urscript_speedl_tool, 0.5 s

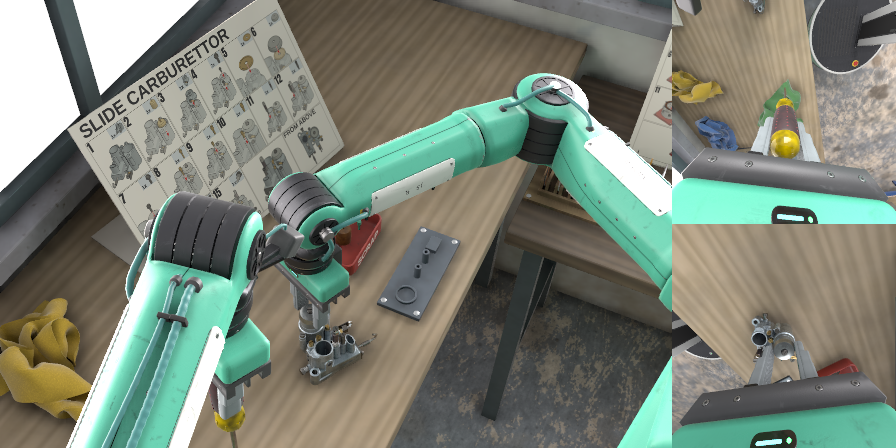R -42 960 666, 0 100 1, -65 -1 76, 31. L -119 719 405, -7 100 -6, 62 -1 -79, 31. Base. Camera 1053, -1 76 65, 100 1 0

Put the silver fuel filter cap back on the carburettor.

speedl(in_tool([-0.002, 0.000, 0.006, 0.00, 0.00, 0.00]), a=5) # right
rq_move(194) # right
speedl(in_tool([0.000, 0.000, 0.000, 0.00, 0.00, 0.00]), a=5) # left
rq_move(255) # left
set_base([0.000, 0.000, 0.000])
